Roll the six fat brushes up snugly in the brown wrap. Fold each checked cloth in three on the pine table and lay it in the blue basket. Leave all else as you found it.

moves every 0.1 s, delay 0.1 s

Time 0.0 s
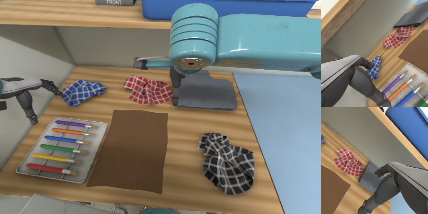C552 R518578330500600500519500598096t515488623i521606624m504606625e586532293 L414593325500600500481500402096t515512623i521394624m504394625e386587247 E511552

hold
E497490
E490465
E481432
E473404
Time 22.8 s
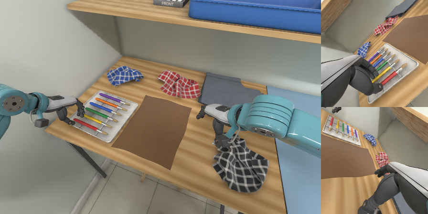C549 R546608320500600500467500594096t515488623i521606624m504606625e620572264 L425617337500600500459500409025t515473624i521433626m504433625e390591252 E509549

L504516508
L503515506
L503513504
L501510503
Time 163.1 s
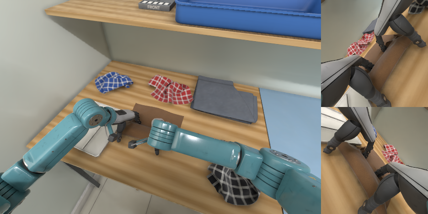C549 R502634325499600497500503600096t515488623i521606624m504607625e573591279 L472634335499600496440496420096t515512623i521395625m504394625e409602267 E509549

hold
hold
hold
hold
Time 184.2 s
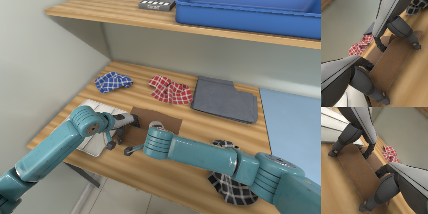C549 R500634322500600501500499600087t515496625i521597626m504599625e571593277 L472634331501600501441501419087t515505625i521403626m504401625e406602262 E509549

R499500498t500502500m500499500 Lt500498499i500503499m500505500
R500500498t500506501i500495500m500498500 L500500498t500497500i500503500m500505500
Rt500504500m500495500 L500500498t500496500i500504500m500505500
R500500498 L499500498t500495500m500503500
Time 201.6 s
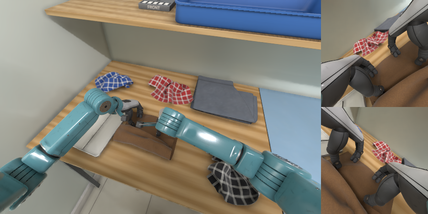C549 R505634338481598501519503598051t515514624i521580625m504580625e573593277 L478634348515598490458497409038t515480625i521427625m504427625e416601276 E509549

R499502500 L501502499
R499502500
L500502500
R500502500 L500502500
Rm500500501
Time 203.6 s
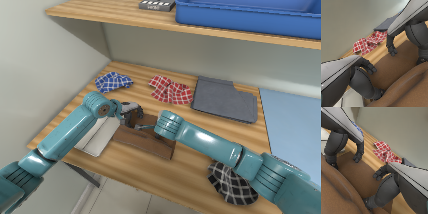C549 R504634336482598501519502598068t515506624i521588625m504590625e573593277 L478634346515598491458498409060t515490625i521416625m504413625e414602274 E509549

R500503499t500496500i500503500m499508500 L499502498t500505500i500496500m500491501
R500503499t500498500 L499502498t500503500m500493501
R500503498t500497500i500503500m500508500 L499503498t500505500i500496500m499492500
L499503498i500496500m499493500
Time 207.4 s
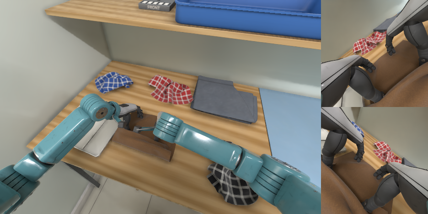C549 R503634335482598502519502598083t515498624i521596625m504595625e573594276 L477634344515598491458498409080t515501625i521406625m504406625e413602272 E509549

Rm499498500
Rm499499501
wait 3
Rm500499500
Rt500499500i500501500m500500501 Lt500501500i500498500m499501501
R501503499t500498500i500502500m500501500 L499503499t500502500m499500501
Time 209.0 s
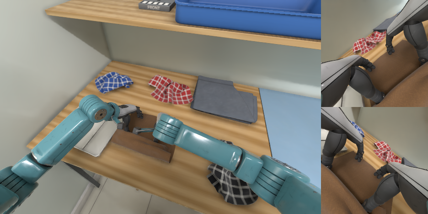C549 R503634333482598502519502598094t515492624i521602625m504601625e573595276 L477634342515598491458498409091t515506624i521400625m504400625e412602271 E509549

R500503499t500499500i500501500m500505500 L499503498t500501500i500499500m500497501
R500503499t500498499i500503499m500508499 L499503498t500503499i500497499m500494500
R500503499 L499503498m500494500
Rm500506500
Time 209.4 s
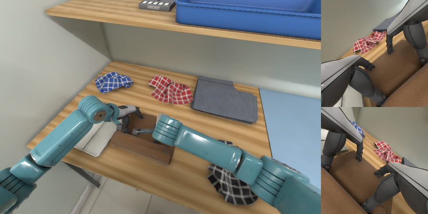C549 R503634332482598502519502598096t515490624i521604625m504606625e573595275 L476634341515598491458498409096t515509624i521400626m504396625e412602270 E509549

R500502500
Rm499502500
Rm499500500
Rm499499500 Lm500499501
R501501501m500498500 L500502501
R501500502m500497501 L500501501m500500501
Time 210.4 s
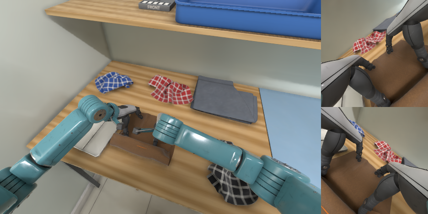C549 R503633334482598501519503598096t515489623i521605624m504606626e573594276 L477634342515598490458497409096t515510623i521400626m504394626e412602272 E509549

R502497507 L502497508m500502499
R502497508 L503497507
R502495507 L502496506
R502494505 L501494505
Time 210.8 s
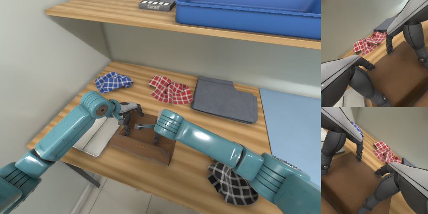C549 R504632336481598501519503598096t515489623i521605624m504605626e573593277 L478633345515598490458497409096t515511623i521400626m504396625e414601274 E509549

R502493504 L501493505
R502493504 L502493505
R501493505 L502493504
R501493505 L502493504
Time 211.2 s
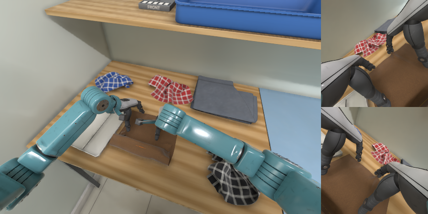C549 R505629338481598501519503598096t515489623i521605624m504605626e573592278 L478630347515598490458497409096t515511623i521400626m504396625e415600277 E509549

R501493504 L501493504
R502494503 L501494504
R501496503 L501496503
R501497502 L501497502
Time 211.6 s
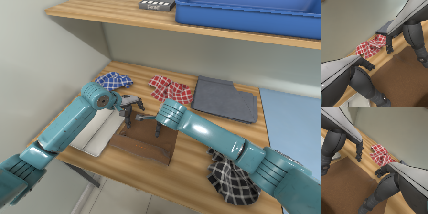C549 R505626340481598501519503598096t515489623i521605624m504605626e573590279 L479627349515598490458497409096t515511623i521400626m504396625e416599279 E509549

hold
hold
hold
R501500501500498499500t500506501i500493501m500497499e503496502 L500500501500502500500t500492501i500500499m500504500
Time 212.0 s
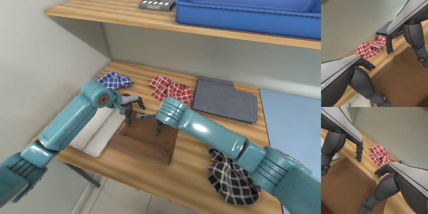C549 R505626340482598501519503598096t515489623i521605624m504605626e573590279 L479626349515598490457497410096t515510623i521400626m504396625e416599279 E509549

R501500501501496499500t500512501i500487501m500492499e505495503 L500499502501504500500t500487501i500505499m500510500
R502499502501493498500t500513501i500486500m500489499 L499499503502507501500t500486501i500507499m500512500
R503499502501490498500i500489500m500487501 L499500503502510502500t500488500i500506499m500512500
R504499502501488497500i500488500m500487501 L500499504502512502500t500489500i500508499m500512500
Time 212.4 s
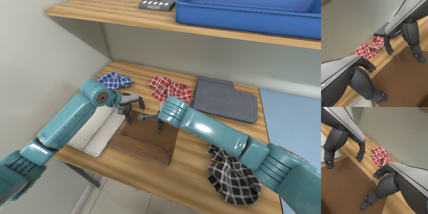C549 R507626341485599500507501600071t515504625i521588625m504591625e576588281 L479626350512599490447498415070t515494625i521408626m504410625e415598281 E509549

R505499502501486497500t500503498i500487500m500488500 L500498505503514501500t500488500i500511500m500512500
R505499503501485497500t500508500i500490500m500488500 L499498505503515501500t500490500i500511500m500512500
R505499503501485497500t500512500m500495500 L499499505503515502500t500497500i500510500m500505500
R505499503501486497500t500511500i500498500m500495500 L500499505503514502500t500498500i500505500m500505500
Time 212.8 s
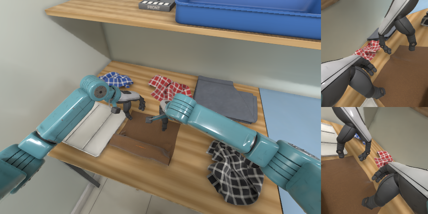C549 R509625342489599499485499599051t515512625i521576625m504580625e580586281 L478625353508599493430500429048t515484625i521422626m504422625e414595284 E509549

R506499503501486497500t500500499i500497500m500498500 L500499504503514502500t500501500i500501500m500501500
R505499503501485497500t500505499i500494499m500494499 L499498504503515502500t500495499i500503499m500503499
R505499503501485496500t500503500i501500500m500498500 L499498505503515502500t500499500i500502500m500501500
R505498503501486496500t500507500i500498500m500498500 L500499505503514502500t500496500i500504500m500502500
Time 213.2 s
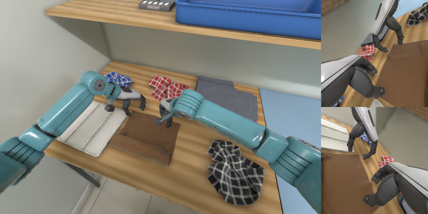C549 R511625343494600499467499594042t515517624i521573625m504575625e584583282 L478625354504600496418501443043t515482624i521424625m504424625e415592288 E509549

R505499502501486497500t500501500i500503500m500501500 L500499505503514502500t501490499i500507500m500504500
R505499502502486497500 L499499505502514502500t500501500i500499500m500500501
R505500503501485497500 L500499505502515502500t500503500i500497500m500499500
R504501503501485498500 L500501504502515501500
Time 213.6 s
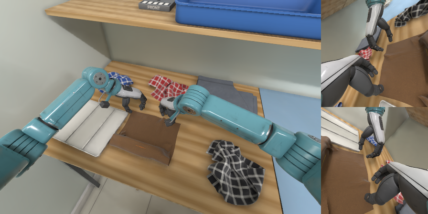C549 R513625344499600500447500585043t515518624i521575625m504576625e587580283 L478624357501600499407500462040t515480624i521426625m504425625e417589292 E509549

R503502503500485500500 L500503503501515500500
R503504503500486500500e505492503 L500504503500515500500
R503504503500486500500 L500504504500515500500
R503504503500485500500 L500504504500515500500
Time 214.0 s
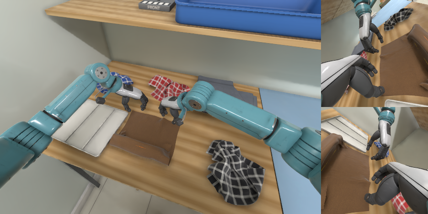C549 R515626346500600501430500572043t515518624i521575625m504576625e589577284 L478626358501600500401501484043t515482624i521424625m504425625e420586296 E509549

R503504502500485500500 L500504504500514501500
R503504502500486500500 L501504503500513501500
R503504502500488500500 L500503503500512500500
R502503502500491500500 L500502502500509500500
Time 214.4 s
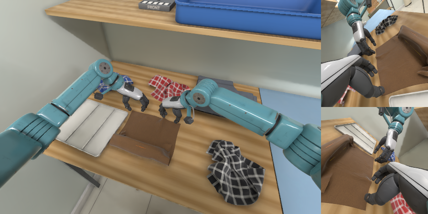C549 R516628346500600500417500556043t515518624i521575625m504576625e589575285 L478627360501600500400501504043t515482624i521424625m504425625e425583300 E509549

R501501501500494500500 L500502501500506500500
R500500500
hold
hold
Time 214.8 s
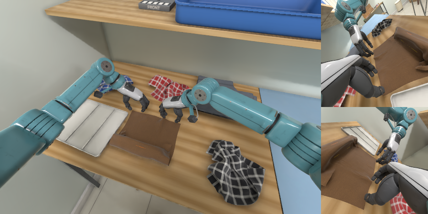C549 R516628347500600500414500551043t515518624i521575625m504576625e588575286 L478628360501600500400501509043t515482624i521424625m504425625e427582301 E509549

R501502500 L500502501
R501504500 L501504501
R503507500 L502506501
R503509500 L502509501500500501500
R504510501 L503510502
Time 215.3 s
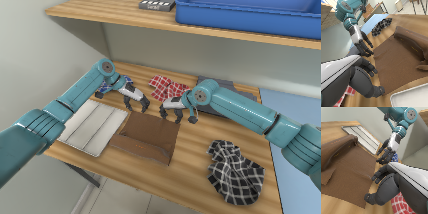C549 R517630347500600500414500551043t515518624i521575625m504576625e589576285 L478630360500600500400500509043t515482624i521424625m504425625e428583301 E509549

R504510500 L503509502
R503508500 L502507501
R502505500 L501505501
R500502500499499500500 L501503501
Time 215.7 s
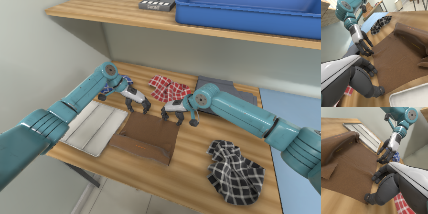C549 R518634347500600500414500551043t515518624i521575625m504576625e588578284 L479634361500600499400500509043t515482624i521424625m504425625e430583302 E509549

L500501501501500500500
R500499500500500500500 L500500500
hold
hold
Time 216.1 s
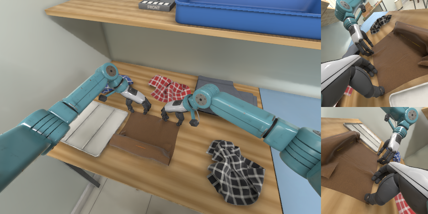C549 R518634347500600500414500551043t515518624i521575625m504576625e588578284 L479634361500600500400500509043t515482624i521424625m504425625e430583301 E509549

R500501500
R500502500 L500502500
R500503500 L500503500
R500503500 L500504500
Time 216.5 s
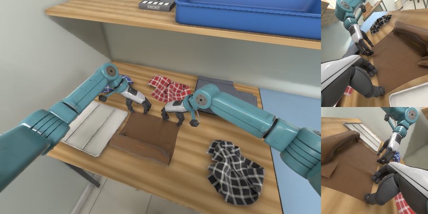C549 R518634347500600500414500551043t515518624i521575625m504576625e588578284 L479634361500600500400500509043t515482624i521424625m504425625e430583301 E509549

R500503500 L500503500
R500504500 L500504500
hold
Rt500500501i500501501
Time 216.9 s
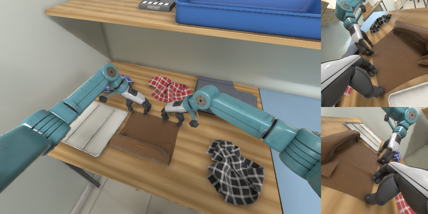C549 R518635347500600500414500551043t515517624i521575625m504576625e588578284 L479635361500600501400500509043t515482624i521425625m504425625e430583302 E509549

hold
R500505500t500501501
hold
R501505500
Ri500502500
Rt500503500i500499500m500498500 L500504500t500498500i500502500m500502500
Rt500506499i500497499m500499500 Lt500493499i500503500
R500504501t501512498i500492499m500497500 Lt501486498i500508499m500504499
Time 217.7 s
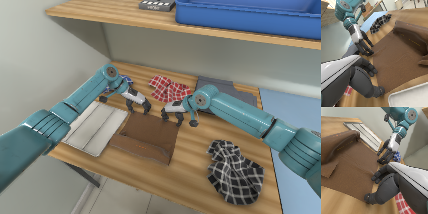C549 R518635347500600500414500551042t515518625i521574625m504575625e588578285 L480635361500600501400500509040t515481624i521425625m504426625e430583302 E509549

Rt501519496i500488498m500495499 L501504500t501481496i500512498m500505499
R499503501t502518496i500489498m500494499 Lt501484497i500511498m500506499
R499503500t501513497i500491498m500494499 L500504499t501489497i499509498m500506499
R500503500t501508498i499492498m500495499 Lt500494499i499508499m500505500
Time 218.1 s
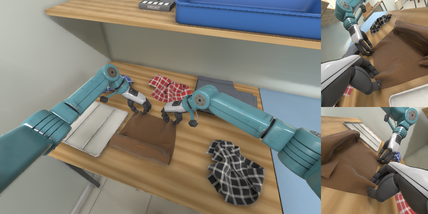C549 R517635347500600500414500551012t517538621i521563624m504568624e587578284 L480635361501600500400501509012t517461620i521435624m504433624e431584301 E509549

R500503500t500505499i499493498m500495499 L499503500t500496500i500508499m500504500
Rt500504500i500493499 L500504500t500497500i500507499m500504500
R501504501t500503500i500494499m500497500 Lt500497500i500507499m500504500
R501504501t500503499i500493499m500497500
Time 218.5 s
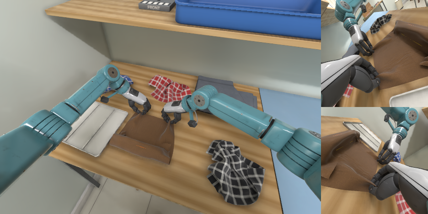C549 R517635348499600500414499551004t517543620i521560623m504564623e586579285 L481635361501600501400501509004t517457620i521439623m504438624e431584302 E509549

R501504500t500503499i500493499m500497500 L499505500m500503500
R501504500m500497500 L499505500i500505499
R501505500t500504499i500493498m500497500 L499505500i500505499m500502500
R501505500i499493498m500497500 L499504500t500497500i500506499m500502500
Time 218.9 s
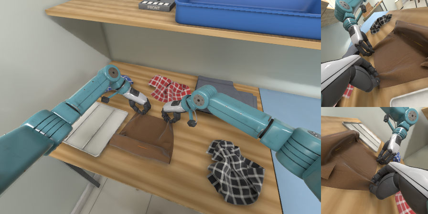C549 R517635348499600500414499551000t516544620i521557624m504560623e586579285 L482635361501600501400501509000t517457621i521442623m504441624e431584302 E509549

R501505500t500505499i499492498 L499505500t500495498i500507498m500503499
R500505500t500506499m500498500 L499505500t500493498i499507498m500503499
Rt501507498i500492497 L499505499i499508498
R500505501i500491497m500498499 Lm500502500
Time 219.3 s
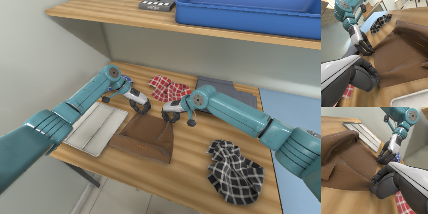C549 R516635348499600500414499551000t515543621i521556624m504558623e586579285 L482635361501600501400500509000t516456621i521443624m504444623e432584302 E509549

Rt502508497 L500505500t501492497
R500504500 L500505500i500508497m500502500
R500504500m500499500 L500505500t501491497i500508497
Rt502509497
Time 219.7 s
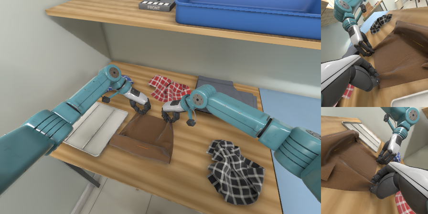C549 R516635348499600500414499551000t515543621i521555624m504557623e585578285 L482635361500600501400500509000t516457621i521444624m505446623e432584302 E509549

R500504500m500498500 L500504499m500501500
Ri499492497 Lt501490496i499509497
Ri499491497
Rt502510497 L500505500
L500505500
Rm500498500 Lm500501500
Rt503511496i499491497
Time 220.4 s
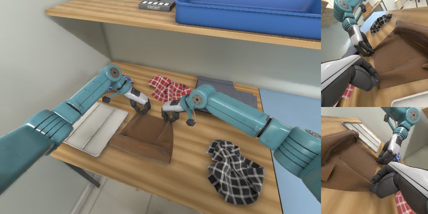C549 R516635349499600500414499551000t514543622i521554624m504555624e585578285 L482635361500600501400500509000t515457622i521444624m505447623e432584302 E509549

hold
Rt503513495i499489496m500497499 Lt502488496i500510497
R501502500 L499503499t502487495m500501499
R501499500t503514494 L498500497i499511496
R500494498500500499500t503515494i499488495m501497498 L497496495t502486494m500502499
R499489496 L497491494
R498486494 L497486492499500500500
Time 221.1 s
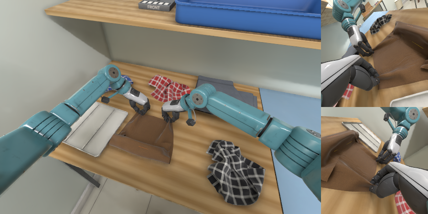C549 R516633347500600500414500551000t513543622i520554625m504555623e586577285 L481633359500600500400500509000t515456622i520444625m504448622e429584300 E509549

R497485493i500488495m500497499 L497485492i500512496
R497484492 L497485491
R497484491 L496485491i500512495
R497485490 L497485490m500502500
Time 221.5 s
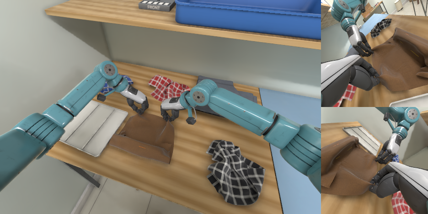C549 R515627344500600500414500551000t514543622i521554625m504555624e589575285 L480627356500600500400500509000t515456622i521445625m504448622e425585299 E509549

R497486490 L497485490i499512495
R497486490 L497485490
R496486490499500500500 L496486490t502486494
R496486490 L496486489
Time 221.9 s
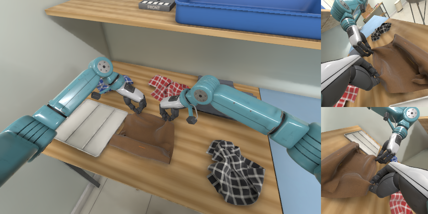C549 R513620340500600500414500551000t514543622i521554625m504555624e591574285 L479620351500600500400500509000t515456622i521445625m504449623e420585297 E509549

R496486489 L496486489
R497487488 L496487489
R496488488 L496488488
R496489487 L496489487500500500500
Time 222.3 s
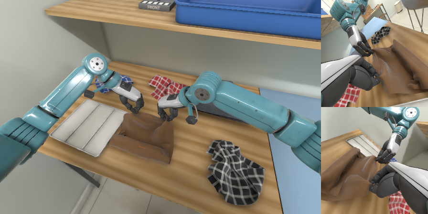C549 R512614335500600500414501551000t514543622i521554625m504555624e593572285 L477614346500600500400500509000t515456622i521445625m504449623e416584295 E509549

R495490486 L496490486
R495490485 L495490485
R495490485 L495490485
R495492485e503495501 L495492485
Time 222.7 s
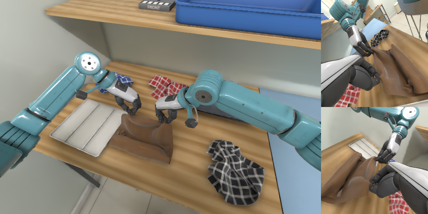C549 R509610328500600500414501551000t514543622i521554625m504555624e594572285 L475610340499600500400499509000t515456622i521445625m504449623e411584292 E509549

R495493485 L495493485
R495494484 L495494484
R495496483 L495496483
R495498483 L494497484
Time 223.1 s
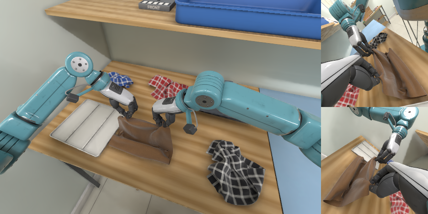C549 R507607321500600500414501551000t514543622i521554625m504555624e595571285 L473607333499600500400499509000t515456622i521445625m504449623e406584289 E509549

R494498483 L494497483
R494499483 L495498483
R494500483 L495500483
R494501483 L494502483
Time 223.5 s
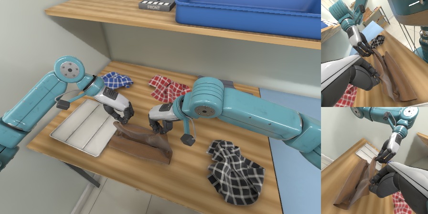C549 R505606315500600500414501551000t514543622i521554625m504555624e595572285 L471606326500600500400500509000t515456622i521445625m504449623e402585284 E509549

R494503483 L494503483
R495505483 L495504483
R495505484 L495505484
R495506484 L495507484
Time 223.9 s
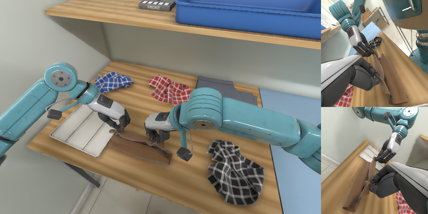C549 R503608307500600500414501551000t514543622i521554625m504555624e594574284 L468608318500600500400500509000t515456622i521445625m504449623e397585278 E509549

R495508485 L495508485
R495510486 L495510486
R495511487 L495511487
R496513487 L496512488
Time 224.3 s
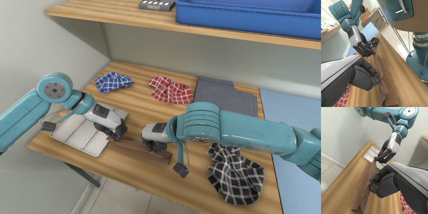C549 R501611302500600499414501551000t514543622i521554625m504555624e592578282 L466612313500600500400500509000t515456622i521445625m504449623e392585272 E509549

R496513488 L496513488
R497514489 L497514489
R497514491 L497515491
R498516492 L497516492
